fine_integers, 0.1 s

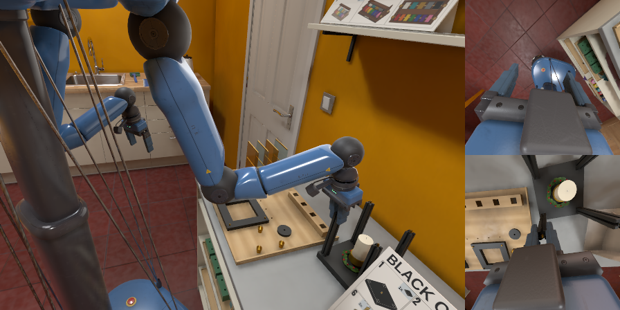R 390 -568 181, 19 -10 -98, -47 -88 0, 18. L 303 239 157, 20 2 -98, 10 -99 0, 94. Base. Camera -258 -640 671, 72 51 -48, 60 -79 6
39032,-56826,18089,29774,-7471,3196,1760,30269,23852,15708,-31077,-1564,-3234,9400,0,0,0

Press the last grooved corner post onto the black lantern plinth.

39046,-56836,18060,29795,-7468,3159,0,30252,23900,15702,-31082,-1564,-3240,9400,8,16,3
